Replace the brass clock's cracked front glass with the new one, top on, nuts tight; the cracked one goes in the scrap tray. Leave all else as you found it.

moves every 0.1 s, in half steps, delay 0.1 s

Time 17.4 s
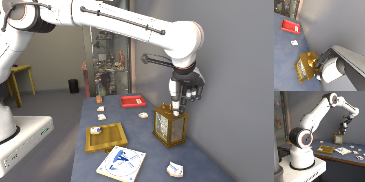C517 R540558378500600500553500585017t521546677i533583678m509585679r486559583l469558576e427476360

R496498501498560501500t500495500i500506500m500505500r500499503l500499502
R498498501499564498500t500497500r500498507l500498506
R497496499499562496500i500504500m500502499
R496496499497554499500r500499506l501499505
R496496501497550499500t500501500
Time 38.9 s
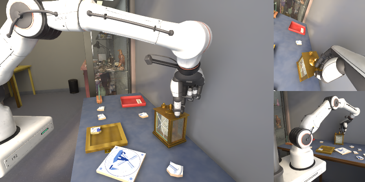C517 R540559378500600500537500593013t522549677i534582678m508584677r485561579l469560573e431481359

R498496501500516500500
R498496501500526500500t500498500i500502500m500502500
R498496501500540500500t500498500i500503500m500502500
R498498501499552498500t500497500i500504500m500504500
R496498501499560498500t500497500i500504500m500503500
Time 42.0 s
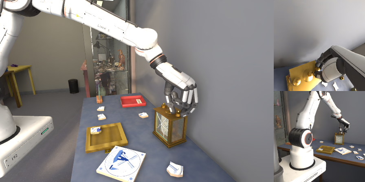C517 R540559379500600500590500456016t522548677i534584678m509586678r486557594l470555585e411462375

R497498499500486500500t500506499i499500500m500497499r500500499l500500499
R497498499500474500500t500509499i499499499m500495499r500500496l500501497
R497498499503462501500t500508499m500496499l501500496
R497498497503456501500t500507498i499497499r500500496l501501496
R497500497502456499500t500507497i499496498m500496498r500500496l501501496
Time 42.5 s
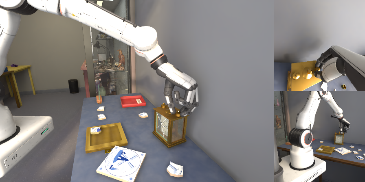C517 R540559379499600500597501477014t522550677i534585678m509586678r486557590l470556581e410461373

R499500498502456499500t500508497i499495498m500495498r500500496
R499498498502458499500t500509497r500501496l501501497
R497498499502458499500t500511497m500495498r500501496l500501497
R497498499502456499500r500501496l500501497
R499498498504456499500r500501496l500501497
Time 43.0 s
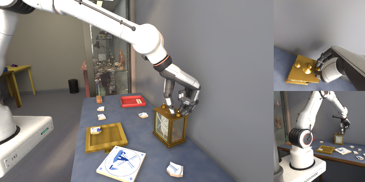C517 R540559379499600499597501522014t522550676i533584677m509585678r486558584l470558576e411462368

R499498498504454499500m500495498l500501497
R499498498504448499500r499501497
R499498498503442501500
R500498500503438501500r499502499l500501499
R500498500504436501500
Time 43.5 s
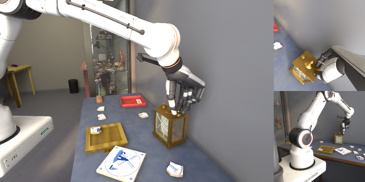C517 R540559378500600499574501567014t522550677i533584677m509585678r486559580l469559573e420468363

R500498500504442501500
R500498500503448501500i500497499r500502499
R498498501503460501500
R498498501503472501500
R498498501501486502500
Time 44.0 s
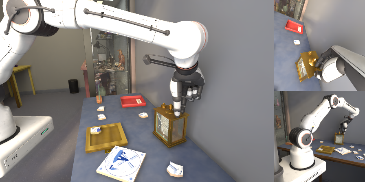C517 R540559378500600500541500591013t522550677i534583677m509585678r486561579l469560572e429478359

hold
hold
Rt500508498i500498500m500496499
R496496501500504500500t500502500i500499500m500499500
R496496501500514500500t500499500i500501500m500501500
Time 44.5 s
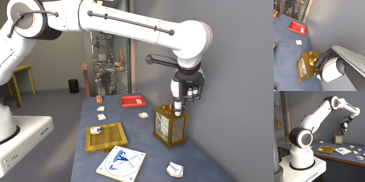C517 R540559378500600500538500593014t522549677i534584678m509585678r486561579l469560572e431481359

R496496501500526500500t500499500i500502500m500501500
R498496501500542500500t500498500i500503500m500502500
R498496501500554500500t501498500i500503500m500503500
R496496501499560498500t501496500i500503500m500504500
R496498501499564496500m500502500r500500501l500500501
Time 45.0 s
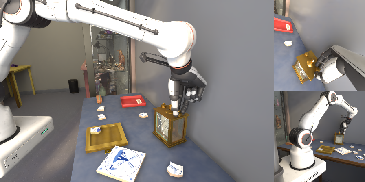C517 R540559378498600500568501573020t521546677i534587678m509588678r486561579l469560572e424472361

R497498499499560496500i500502500r500499502l500499502
R497496499497558499500r500497508l501497507
R498496501497552499500r500498505l501496509
R498496501497548499500t499500500r500498509l501499505
R498498501497544499500r500499507l500501504
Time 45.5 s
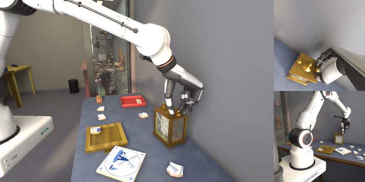C517 R540559379499600501596501528025t522543677i534589678m509590678r486559586l469556580e413463366

R498496501497542499500r500499507l501500502
R498498501497542499500r500500503l500500502
R500496500497542499500i500501501r500500501l501499502
R498498501497542499500
R498498501497546499500
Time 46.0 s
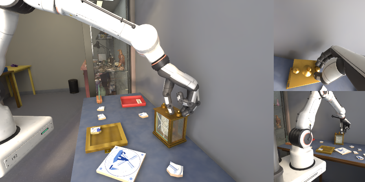C517 R540559379500600502599501488025t521543677i534590678m509590678r486557593l469556583e409460370

R500498500496546499500l501499501
R501498497496538499500
R499498498497526499500
R499498498498514501500
hold
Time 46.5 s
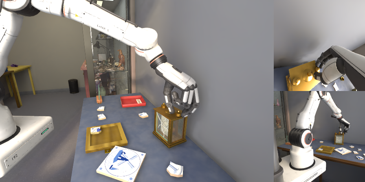C517 R540559379500600501590500455026t521543677i534590679m509590678r486557593l470555584e411462375

hold
hold
Rt500505500i500494500m500495500
R497498499500498500500t500506500i500493500m500494500
Rt500506500i500493500m500494500
Rt500506499i500493499m500499499
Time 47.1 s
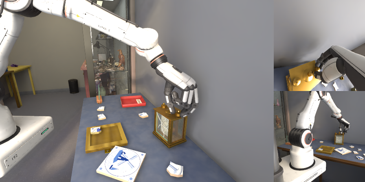C517 R540559379500600500590500456017t521548677i534585679m509586679r486557593l470555584e411462375

R497498499500498500500t500504499i499497499m500498499
R497498499500496500500t501507497i499496498m500496498r500500497l500501498
R497498499502486499500t501507497m500495498r500500496l501500496
R497498499502474499500r500500496l501501496
R496496499500462500500t500507498r500500496l501501496
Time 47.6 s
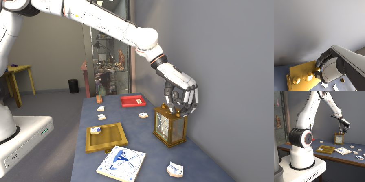C517 R540559379500600500593500464014t522549676i534583678m509585678r486557590l470556582e411462374

R496496499500456500500t500508498i499495498r500500496l501501496
R497498499502456499500t500509498m500495498r500501496
R497498499504458499500i498494498r500501496l500501497
R497496499504458499500r499501496l500500497
R497496499502458499500i499495499r499501496l500501497
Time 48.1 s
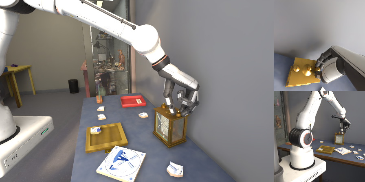C517 R540559379500600499600500507014t521549676i534583678m509585678r486558584l470558576e410461369

R497498499502456499500r499501496l500501497
R497496499504456501500
R497498499504454501500r500502498l500501498
R498498501502448499500
R498496501502442499500
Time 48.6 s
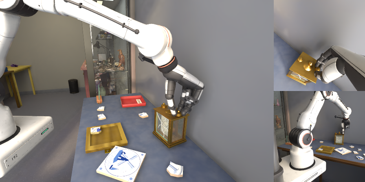C517 R540559378500600499587501549014t521549676i534583678m509585678r486560580l469559572e415465365

R498496501504438501500
R499498498504436501500
R497498499503442501500
R498498501503450501500
R498498501503460501500
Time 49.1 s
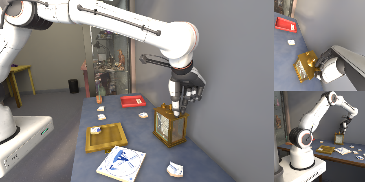C517 R540559378501600499552500585014t521549677i534582678m509584678r486560580l469559572e425474361

R498498501501472502500
R498498501501486502500
hold
hold
Rt501508498i499497499m500497499
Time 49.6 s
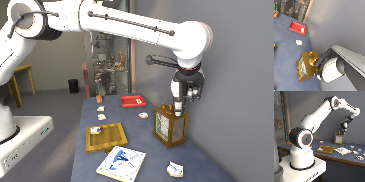C517 R541559378500600500537500593014t521548677i534582678m509584678r486560580l469559572e432481359

R498496501500504500500t500502500i500499500m500499500
R496494501500514500500t500499500i500501500m500501500
R496494501500526500500t500499500i500502500m500501500
R498496501500542500500t500498500i500503500m500502500
R497498499500554500500t501498500i500503500m500503500
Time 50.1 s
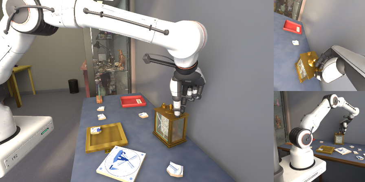C517 R541558379499600500549500587018t521546677i534584678m509586678r486560580l469559572e429478360

R496498499499562498500t501496500i500506500m500504500r500499502l500499502
R496498501497566499500r500499505l500498505
R498496501497560499500t500499500r500499505
R497498499497556499500i500501500r500498509l501498507
R497498499497552499500l501499505
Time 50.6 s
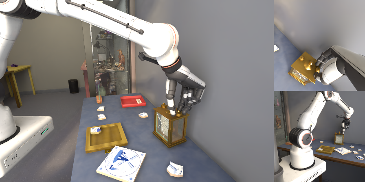C517 R540559379499600501591501542026t521543677i534590678m509590678r486558586l469557578e415464365

R498498501497546497500r500499506l500500504
R498498501497546497500r500500503l501500502
R498496501497544499500r500500503l501500502
R498496501497542499500l501500502
R498496501497542499500l500500502
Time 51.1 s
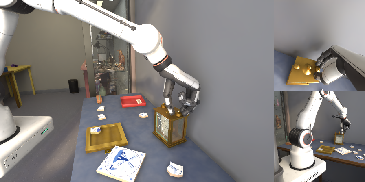C517 R540558379500600501600500501026t521543677i534590678m509590678r486557593l470556583e410461370

R497498499496542499500l500499502
R500500500496546501500
R500500500498546501500
R499500498497538499500
R499498498497526499500
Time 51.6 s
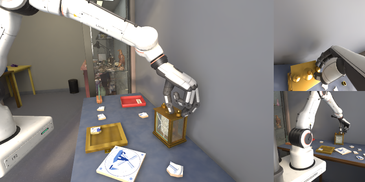C517 R540559379500600501592501461026t521543677i534590678m509590678r486557594l470555585e411461374

R499498498497514499500
hold
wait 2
R497498499
Rt500506500i500495500m500495500
R497498499500498500500t500507500i500494500m500494500
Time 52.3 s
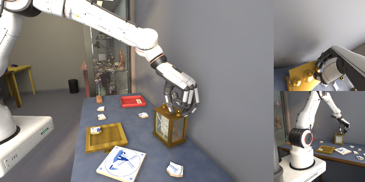C517 R541559379500600500589500455026t521543677i534590678m509590678r486557594l470555585e411462375

Rt500507500i500494500m500494500
R497498499500498500500t500503499i500494499m500499499
Rt500501499i500494500
R497498499500498500500t500504499i499499500m500497499
R497498499500494500500t500508498i499499499m500495499r500500499l501500499
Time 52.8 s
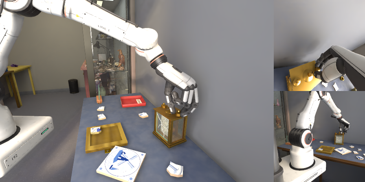C517 R541559379500600500590500457016t521548677i534583678m509586678r486557594l470555585e411462375

R497498499500484500500t501511497i499498498m499494498r500500496l501501496
R497498499500472500500i499496499
R497498499502462499500i499496499r500500496l501501496
R497498497502456499500t500510497i499495498m500494498r500500496l501501496
R497498497502456499500t500511497i499494498r500500496
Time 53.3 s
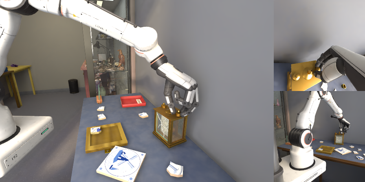C517 R540559379500600500597500476014t522550677i534583678m508585678r486557590l470556581e410461373

R499498496502456499500t499511497r500501496l500501497
R499498498503458501500r499501496l500501497
R499498498503458501500r499501496l500501497
R497498499502458499500
R497498499504456499500i499496499r500501497l500501497
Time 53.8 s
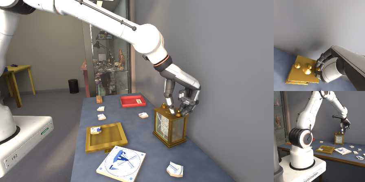C517 R540559379499600499599501517013t522549677i534582678m509585678r486558583l470558575e411461368

R499498498504452499500
R499498498504446499500
R499498498503440501500r499502499
R499498498503436501500
R499498498503438501500
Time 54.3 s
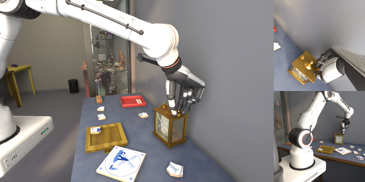C517 R540559378500600499576501565013t522549677i534583678m509585678r486559580l469559573e421469362

R499498498503444501500r500502499
R499498498503452501500
R498498501503462501500
R498498501503474501500
R498498501501488502500
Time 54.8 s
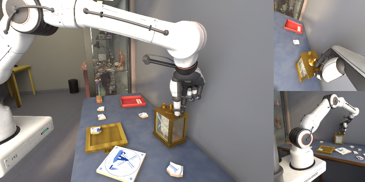C517 R540559378501600499541500591013t522549677i534583678m509585678r486561579l469559572e430479359

hold
R498498501501500502500
hold
hold
Rt499507498i500497499m500497499
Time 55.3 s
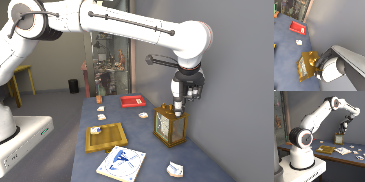C517 R541559378500600500536500593013t522549677i534583678m509585678r486561579l469559572e432481359

R498496501500504500500t500501500i500499500m500499500
R498496501500516500500t500499500i500501500m500501500
R498496501500528500500t500499500i500502500m500502500
R496496501500540500500t500499500i500503500m500502500
R496496501500550500500t500498500i500503500m500503500
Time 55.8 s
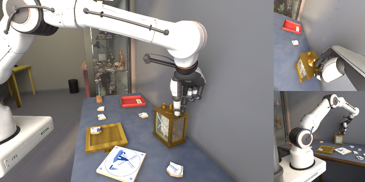C517 R541559378499600500550501586018t521547677i534584678m509586679r486561579l469559572e429478360

R496496501499558498500t500495500i500506500m500504500r500498503l501498503
R498498501499564498500t500496499m500503499r500496505l500499505
R497498499499560498500t500498499i500503500r500497508l501496506
R497498499497556497500r500499505l501498507
R496498501497552497500r500500503l501499506
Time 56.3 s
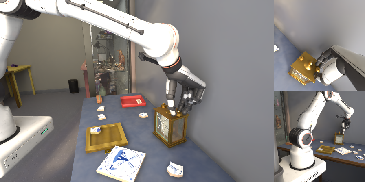C517 R541559378499600501591500542026t521543676i534590678m509590678r486557587l470555579e415464365

R496496501497546499500r500500503
R498498501497544499500r500500503l500500503
R498498501497542499500r500500503
R498498501498542501500r500500503
R498496501498542501500r500500503l501500501
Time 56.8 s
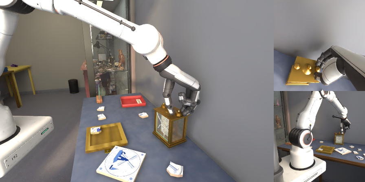C517 R540559379500600501600500505026t521543676i534590678m509590678r486557591l469555584e410461369

R498498501496542499500
R498500501496546499500
R499500498497546499500
R499500498497538499500
R499498498496528501500
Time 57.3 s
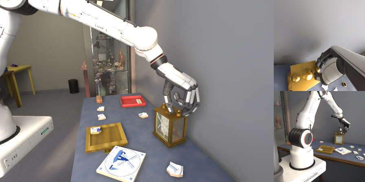C517 R540559379501600501593500464026t521543676i534590678m509590678r486557593l470555585e410461373

R499498498496514501500
hold
hold
hold
Rt500503500i500495500m500496500
R497498499500498500500t500504500i500494500m500495500
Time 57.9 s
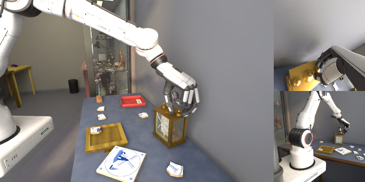C517 R541559379500600500590500456026t521543676i534590678m509590678r486557593l470555585e411462375

Ri500494500
R497498499502498499500t500504500i500494499m500495500
Ri500494500m501500500
R497498497500496500500t500503501i500499500m500501500
R496498499500486500500t500502499i499498499m500498499l500500499
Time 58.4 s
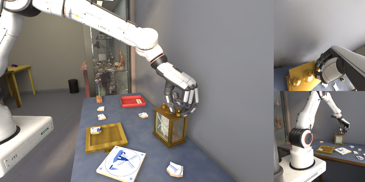C517 R541559379500600500591500458016t522548677i535582679m509586678r486557593l470555585e411462375

R496500499500474500500t500505498i498497498m499495498r500500497l500501497
R497500497500464500500t500506497i499495498r500500496l501500496
R497498497502458499500t500506498i499494498r500500496l501501496
R497498497503454501500t500507498m500496499r500500496l501501496
R497498497502456499500r500500496l501501496
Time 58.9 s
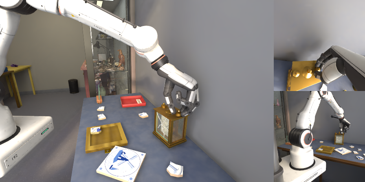C517 R540559379500600500599500487014t522549676i534583678m508585678r486557589l470556581e410461372

R497498499502458499500r500501496
R497498497502458499500r500501496l500501497
R497498497502456499500r499501496l500501497
R497496499504456499500
R499498498504452501500m500496498r499501497l500501497
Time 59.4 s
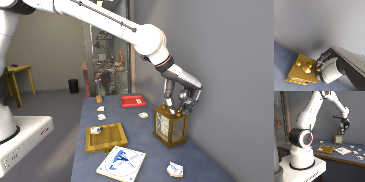C517 R540559379500600499595500532014t522549676i534582678m509585678r486558582l470558575e412462367

R499498498503448501500
R499498498502442499500
R499496498504438499500r500502498l500501499
R499496498504438501500
R499498498503442501500
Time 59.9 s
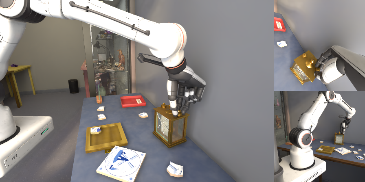C517 R541559379500600499565500576014t522548676i534582678m509584677r486560579l469560572e423471361

R499498498503450501500
R497496499503460501500
R497496499501474502500
R497498499501488502500t499508498m500497499
hold
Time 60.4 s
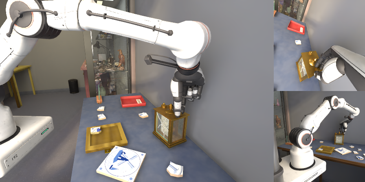C517 R541559378500600499538500593014t522548676i534582678m509584677r486560579l469560572e431480359

hold
R498496501t499507498i499496499
R498496501500504500500t500503499i500498499m500499499
R498496501500514500500t500499500i500501500m500501500
R498494501500526500500
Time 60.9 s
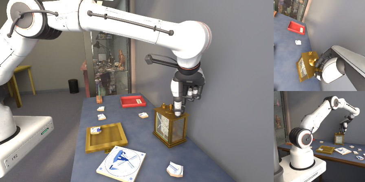C517 R541559378499600500540500592014t521548676i534582678m509585678r486560579l469560572e431481359

R498494501499540498500t500499500i500502500m500502500
R497496499499550498500t500498500i500503500m500502500
R497498499499560498500t501497500i500504500m500503500
R498498501499564498500i500504500r500499501l500499501
R496498501499560498500t500499500i500504500m500502500r500499505l501497504
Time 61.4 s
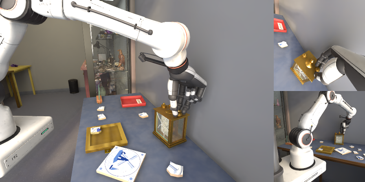C517 R541559379499600501580500560023t522544676i534587678m509589678r486560579l468560572e419467363

R496498501497554499500r500498505l502496506
R498498501497550499500t500499500r500498510l501499506
R498496501497546499500l500499504
R498498501497544499500r500500505
R498498501497542499500r500500503l500500502
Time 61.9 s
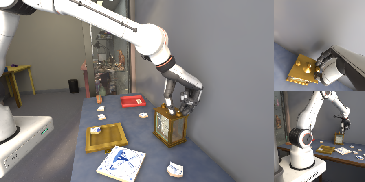C517 R541558379499600501599501517025t522543676i534589678m509590678r486557590l469556580e411462368

R498498501497542499500r500500503l501500502
R498496501496542499500l501500502
R498498501496544499500l501500502
R498500501497548499500r500500501l500500502
R497500499497546499500l500500502
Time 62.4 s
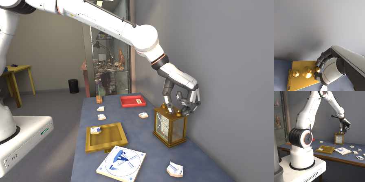C517 R540559379500600501598500480025t522543676i534589678m509590678r486557593l470556583e410461371

R499498498496536501500
R500498500496524501500
R499500498497512499500
R497500499
hold
